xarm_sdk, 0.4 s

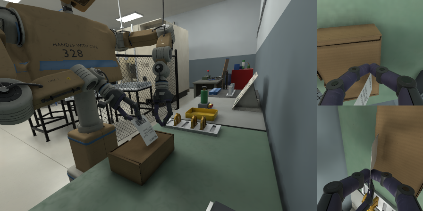R 350 -1 188, 69 22 -69, -71 1 -71, 0, tips 0 -6 146, 0 6 146. L 408 91 141, 14 -31 -94, 99 -1 15, 0, tips 0 5 146, 0 -6 146. Base. Camera 716 -403 377, -53 81 -26, 85 53 -8
right.set_servo_cartesian([350.1, -1.2, 188.1, -134.4, 9.2, -81.5])
right.set_gripper_position(0)
right.move_thumb(0.0, -5.9, 145.8)
right.move_index(0.0, 5.9, 146.1)
left.set_servo_cartesian([408.0, 90.9, 140.6, 170.7, 17.9, 86.5])
left.set_gripper_position(0)
left.move_thumb(0.0, 5.4, 145.8)
left.move_index(0.0, -5.8, 146.4)
base.move(0.0, 0.0, 0.0)

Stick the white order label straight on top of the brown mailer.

right.set_servo_cartesian([350.7, -2.0, 187.7, -134.4, 9.1, -81.5])
right.move_thumb(0.0, 5.0, 140.1)
right.move_index(0.0, -8.5, 139.0)
left.set_servo_cartesian([407.8, 90.9, 140.7, 170.7, 17.9, 86.5])
left.move_thumb(0.0, -5.2, 140.9)
left.move_index(0.0, 10.6, 138.4)
base.move(0.1, 0.0, 0.0)
